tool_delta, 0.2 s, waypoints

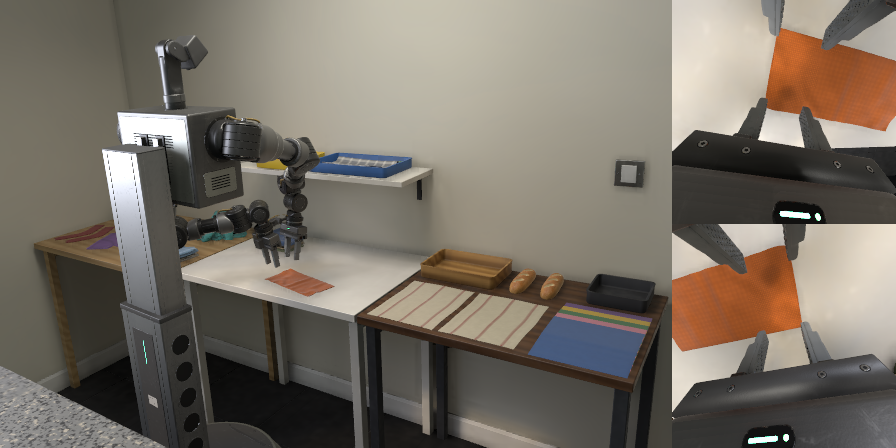R -212 773 2199, -13 99 -11, -67 0 74, 46. L -281 774 2136, 13 98 12, 67 0 -74, 46. Base. Camera 1645, -2 29 96, 100 6 0

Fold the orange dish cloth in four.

R498500519500500500500 L497500518 B500500500
